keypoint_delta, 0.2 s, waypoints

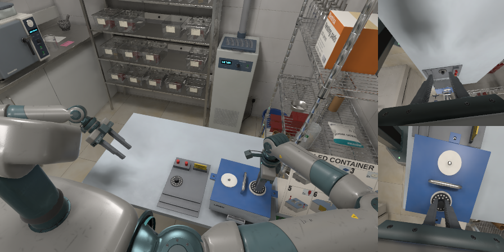R 313 800 501, 0 100 0, 25 0 97, 20. L -280 754 644, 69 71 -18, 25 0 97, 50. Base. Camera 912, 1 68 74, 100 -2 0

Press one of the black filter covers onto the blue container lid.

R500504499501500509497500494 L500500500500500501500500501 B500500500
